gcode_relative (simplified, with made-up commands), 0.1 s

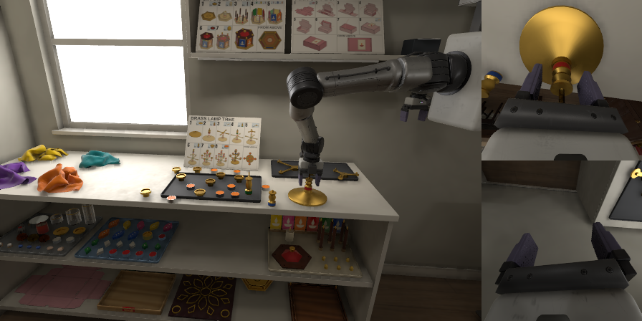R 453 -149 306, 0 0 -100, 1 100 0, 94. L 292 459 75, 0 0 -100, -25 -97 0, 62. Base. Camera -707 966 570, 92 -19 -35, -19 -98 1

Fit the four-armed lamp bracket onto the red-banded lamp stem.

T2 G91 G1 X0.0 Y0.0 Z0.0 A0.0 B0.0 C0.0 S71.4
